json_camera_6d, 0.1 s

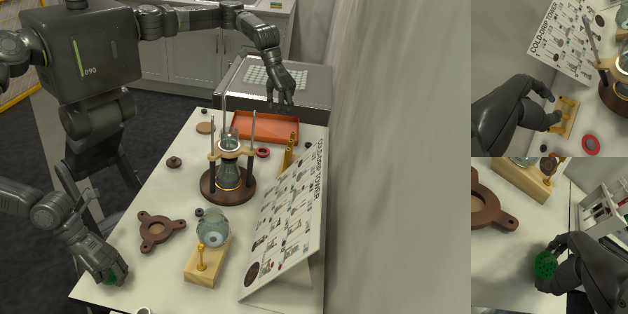R -323 297 872, -4 79 61, 91 28 -30, 52, tips 18 14 125, 24 81 125, 3 80 125, -10 40 66, -21 39 60. L 133 -166 1132, -4 79 61, -53 -53 66, 29, tips 23 -34 124, 22 -68 126, 4 -88 126, -10 -40 66, -21 -39 60. Base. Camera 803, 4 -79 -61
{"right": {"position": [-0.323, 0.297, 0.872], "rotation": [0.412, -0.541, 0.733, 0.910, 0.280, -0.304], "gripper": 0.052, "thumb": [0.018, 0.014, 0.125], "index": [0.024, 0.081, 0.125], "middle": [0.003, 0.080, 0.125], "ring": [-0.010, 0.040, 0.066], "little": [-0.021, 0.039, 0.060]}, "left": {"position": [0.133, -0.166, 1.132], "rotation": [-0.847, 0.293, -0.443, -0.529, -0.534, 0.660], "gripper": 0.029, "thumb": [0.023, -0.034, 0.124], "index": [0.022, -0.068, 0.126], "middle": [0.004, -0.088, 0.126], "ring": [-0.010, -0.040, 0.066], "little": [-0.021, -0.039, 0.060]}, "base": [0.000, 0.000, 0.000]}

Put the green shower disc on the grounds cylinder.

{"right": {"position": [-0.317, 0.265, 0.857], "rotation": [0.396, -0.546, 0.739, 0.917, 0.271, -0.291], "gripper": 0.037, "thumb": [0.018, 0.021, 0.125], "index": [0.024, 0.078, 0.125], "middle": [0.003, 0.077, 0.124], "ring": [-0.010, 0.040, 0.066], "little": [-0.021, 0.039, 0.060]}, "left": {"position": [0.133, -0.166, 1.132], "rotation": [-0.847, 0.293, -0.443, -0.529, -0.533, 0.660], "gripper": 0.030, "thumb": [0.023, -0.034, 0.124], "index": [0.022, -0.068, 0.125], "middle": [0.004, -0.089, 0.126], "ring": [-0.010, -0.040, 0.066], "little": [-0.022, -0.039, 0.060]}, "base": [0.000, 0.000, 0.000]}
